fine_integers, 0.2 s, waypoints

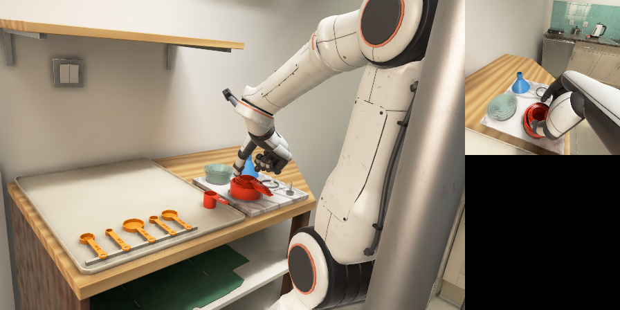R 464 -312 984, 47 -9 -88, -17 -98 1, 35, tips 22 28 176, 21 106 178, 9 62 105, -14 57 94, -31 56 84. Base. Camera -110 490 1328, 60 -75 -30, -76 -64 9
46392,-31218,98365,29852,-2596,7620,3469,2177,2762,17642,2146,10551,17847,868,6171,10521,-1379,5712,9421,-3054,5561,8434,0,0,0

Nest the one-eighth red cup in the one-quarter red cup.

45757,-30634,98382,29558,-4518,6701,3511,2171,2757,17637,2133,10503,17842,839,6181,10469,-1380,5712,9423,-3027,5563,8450,1,3,0
